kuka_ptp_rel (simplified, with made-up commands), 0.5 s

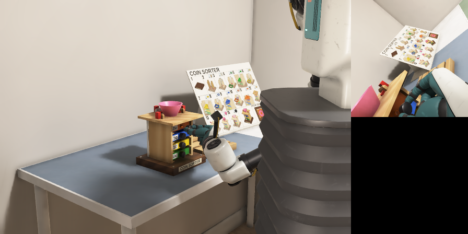R joints -20 15 80 -80 -79 -151, 279 -492 139, 72 -69 0, -69 -72 0, 7, tips 15 32 125, 15 64 125, 7 44 67, -10 41 59, -21 40 54. Torso joints 443. Base. Camera 349 850 516, -1 -97 -24, -100 2 -1

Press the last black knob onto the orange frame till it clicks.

PTP_REL {A1 2.65, A2 1.45, A3 -2.53, A4 1.32, A5 0.95, A6 -0.20}
GRIP(0.0)
SET_thumb({thumb_x 1.7, thumb_y 0.0, thumb_z -0.3})
